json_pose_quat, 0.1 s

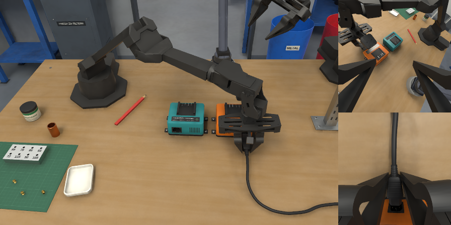R 405 1 25, 1 5 -100, -11 -99 -5, 20. L 186 61 264, 21 -65 -73, -84 -51 21, 66. Camera 897 -180 617, -74 -3 -67, 2 100 -7
{"right": {"position": [0.405, 0.001, 0.025], "rotation": [0.024, -0.998, 0.054, -0.003], "gripper": 0.020}, "left": {"position": [0.186, 0.061, 0.264], "rotation": [0.259, 0.828, -0.423, 0.261], "gripper": 0.066}}

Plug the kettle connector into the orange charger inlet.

{"right": {"position": [0.399, 0.001, 0.027], "rotation": [0.024, -0.998, 0.053, -0.003], "gripper": 0.010}, "left": {"rotation": [0.258, 0.829, -0.422, 0.260]}}
